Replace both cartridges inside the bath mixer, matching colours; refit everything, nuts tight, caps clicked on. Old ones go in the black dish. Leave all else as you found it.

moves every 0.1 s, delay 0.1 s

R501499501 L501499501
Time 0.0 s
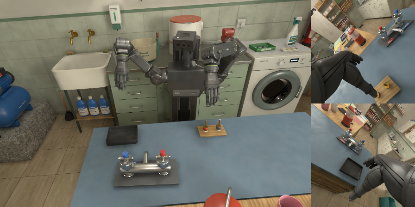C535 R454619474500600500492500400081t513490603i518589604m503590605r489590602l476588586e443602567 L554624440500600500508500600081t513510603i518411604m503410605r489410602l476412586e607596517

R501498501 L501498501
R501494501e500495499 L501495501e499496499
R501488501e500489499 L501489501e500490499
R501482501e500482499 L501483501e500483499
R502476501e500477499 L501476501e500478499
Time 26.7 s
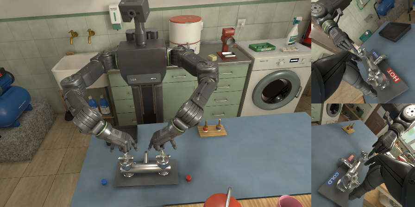C535 R462640379500600500600500502061t513490603i513588604m505536562r492534556l482533550e402602440 L500640380500600500600500502061t512511603i512411604m505464562r492467555l482468550e553595446

hold
R500506501t500503501i500495502 L500506502t500492502i500509502
R500513501t500508501 L500513502i500508502
R500523501t500508501i500496501 L500523501t500489503i500511503m500500499r500499499l500499499
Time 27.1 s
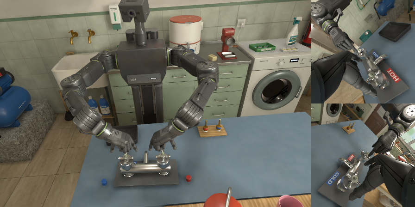C535 R462642379500600500600500502056t513493604i513586605m505536562r492534556l482533550e403602440 L500642380500600500600500502052t513506604i513417605m505464562r492467555l482468550e553596446

R500527501t500506500i500495500 L500527501t500496500i500503500m500499500r500499500l501500500
R500524502i500495500 L500524501t500498500i500503500
R500517502t500504501i500496501r500500499 L500516502t500495500i500506500m500500499r500500499l500500499
Rt500501500i500499500r500499500 L500508502t500502499i500499499m500500501r500501500l500500501
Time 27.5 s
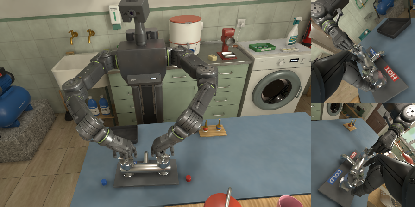C535 R462650379500600500600500502047t513499604i513580605m505536562r492534556l482533550e403606440 L500650380500600500600500502045t513501605i513422606m505463562r492466555l483467550e553599445

Lt500501500i500499500l500500501
Lt500496500i500504500m500500499r500500499l500500499
Rt500499500 Lt500500499i500498500m500501500r500500501l500499500
Lt500501499r500500501l500500501
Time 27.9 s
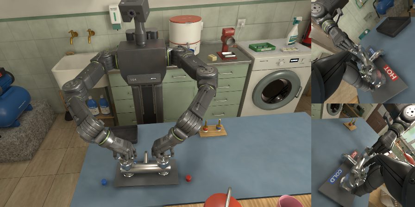C535 R462651379500600500600500502046t513500604i513579605m505536562r492533556l482533550e403607441 L500651380500600500600500502041t513498605i513425606m505463562r492466555l482467549e553601445

Lm500500501r500500501l500500501
Rt500505500i500495500r500501500 Lt500496500i500502499
R500500502 L500500502t500494500
R500501502i500495500 Li500504500
Rt500504500i500495500 Lt500501500i500506500
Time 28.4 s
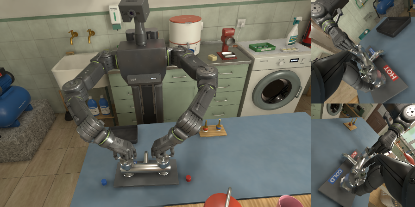C535 R462651379500600500600500502040t513503605i513575605m505536562r492534556l482533550e403607441 L500651380500600500600500502040t513496604i513424605m505463563r492466556l482467550e553601445

R500501501t500499500i500495500 L500500501t500501500i500506500
Rt500503500i500496500 Lt500497500i500502500
Rt500510500i500491500m500500498r500500498l500500499 Lt500488500i500506500m500500498r500500498l500500499
Rt501517500i501486500m500500497l500500498 Lt501483500i501512500m500500497l501500498
